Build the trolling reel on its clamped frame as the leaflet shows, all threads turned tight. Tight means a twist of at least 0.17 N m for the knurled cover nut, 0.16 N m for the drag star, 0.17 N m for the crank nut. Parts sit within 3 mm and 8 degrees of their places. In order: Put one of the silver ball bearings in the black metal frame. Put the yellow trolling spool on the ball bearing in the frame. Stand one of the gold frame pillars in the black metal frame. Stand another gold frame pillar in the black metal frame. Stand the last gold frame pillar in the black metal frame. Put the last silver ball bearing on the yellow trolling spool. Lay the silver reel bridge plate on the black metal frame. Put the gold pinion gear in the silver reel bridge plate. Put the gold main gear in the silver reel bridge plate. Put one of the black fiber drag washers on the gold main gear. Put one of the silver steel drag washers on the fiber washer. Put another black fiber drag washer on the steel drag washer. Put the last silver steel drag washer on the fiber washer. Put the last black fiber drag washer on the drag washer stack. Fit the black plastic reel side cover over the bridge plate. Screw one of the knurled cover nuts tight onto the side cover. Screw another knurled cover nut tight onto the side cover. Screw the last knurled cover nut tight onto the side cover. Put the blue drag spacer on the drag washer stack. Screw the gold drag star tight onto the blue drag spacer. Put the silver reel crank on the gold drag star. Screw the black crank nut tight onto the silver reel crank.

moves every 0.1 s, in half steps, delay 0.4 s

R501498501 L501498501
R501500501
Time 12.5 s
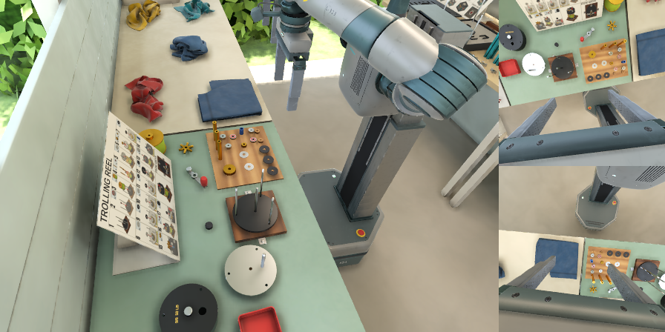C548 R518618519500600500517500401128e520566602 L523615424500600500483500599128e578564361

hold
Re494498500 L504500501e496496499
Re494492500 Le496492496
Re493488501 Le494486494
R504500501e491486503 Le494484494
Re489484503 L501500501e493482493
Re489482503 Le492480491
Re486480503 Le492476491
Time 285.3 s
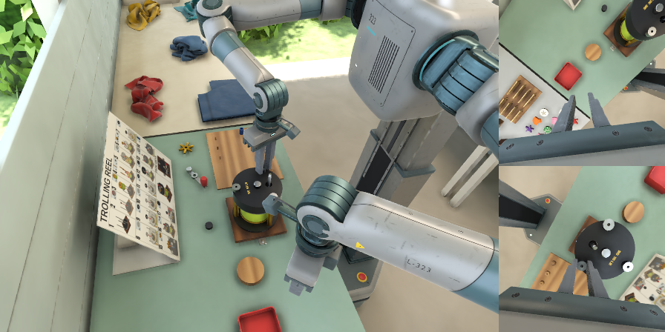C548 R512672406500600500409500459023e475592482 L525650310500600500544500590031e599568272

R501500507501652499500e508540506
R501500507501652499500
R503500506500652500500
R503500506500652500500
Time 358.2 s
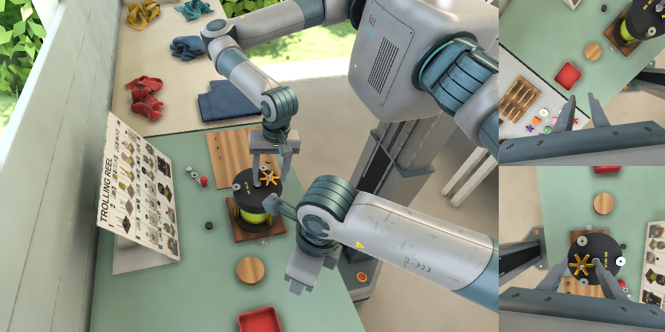C548 R516669393500600500400500496069e479601470 L525650310500600500544500590031e600569272

R484430513500518500500
R449446536500546500500
R410476560500578500472
R380510578500606500500
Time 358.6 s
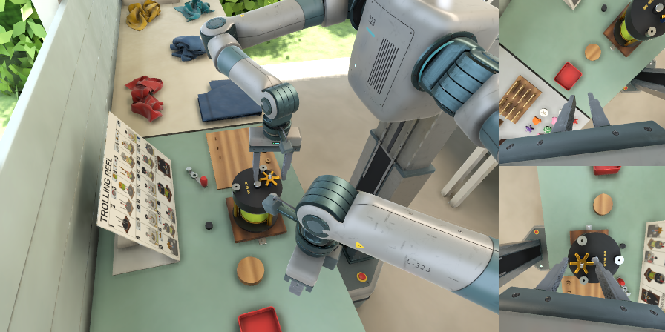C548 R516664393500600500400500497069e479598470 L525650310500600500544500590031e600569272

R367534587500624500500
R366550589500634500500
R369558586500638500500
R372566583500640500500
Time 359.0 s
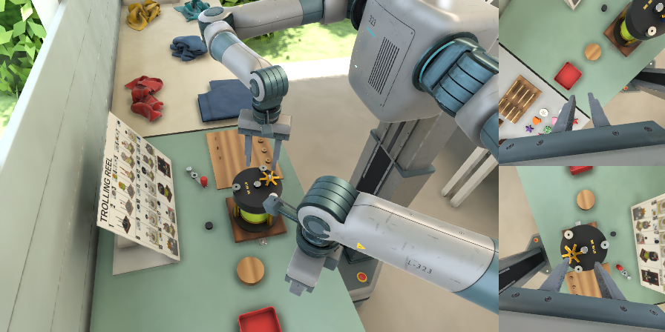C548 R504658400500600500405500532041e476596481 L525650310500600500544500590031e599569272

R376572582500640503500
R376580582500640503500
R382586579500638503500
R390592574500626500500
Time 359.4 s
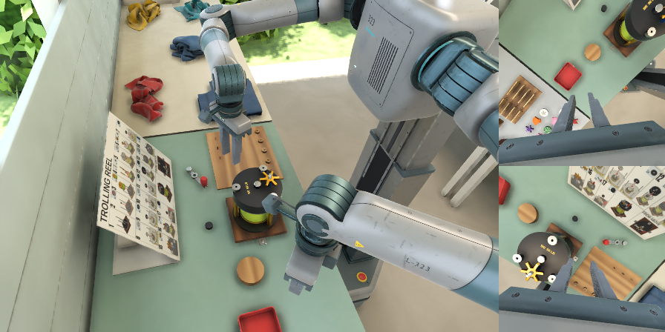C548 R482668414501600500454500589041e476602499 L525650311500600500544500590031e600569272

R406592564501612501500
R429588547500590503500
R453578532500568503500e516538502
R477562517500544503500
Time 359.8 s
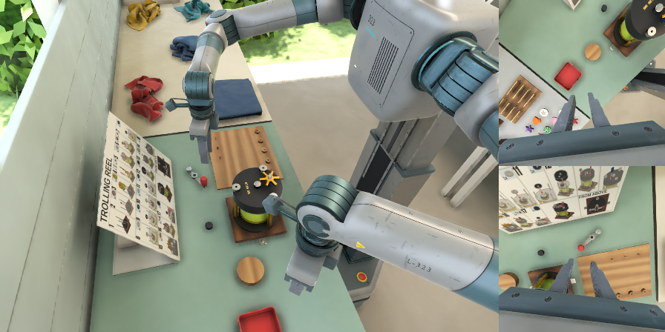C548 R462681426501600500530500595041e480611510 L525650311500600500544500590031e600569272

R490542507500526503500
hold
R501508501
R501502501
